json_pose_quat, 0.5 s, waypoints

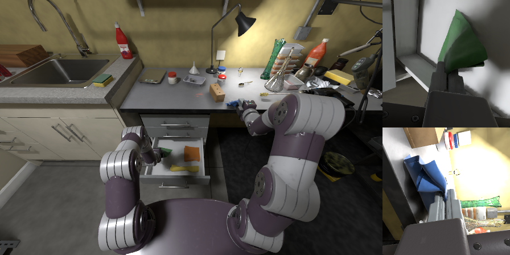R 595 -276 868, 99 1 -14, 14 0 99, 6. L 534 235 442, 69 0 -72, -72 1 -69, 6. Base. Head 0 48. Camera 21 0 1294, 67 0 -74, 0 -100 0
{"right": {"position": [0.595, -0.276, 0.868], "rotation": [0.461, 0.534, 0.534, 0.466], "gripper": 0.006}, "left": {"position": [0.534, 0.235, 0.442], "rotation": [0.263, -0.653, 0.659, -0.264], "gripper": 0.006}, "base": [0.000, 0.000, 0.000], "head": [-0.002, 0.838]}

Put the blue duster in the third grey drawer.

{"right": {"gripper": 0.000}, "left": {"position": [0.494, 0.235, 0.422], "rotation": [0.197, -0.676, 0.682, -0.199], "gripper": 0.007}}
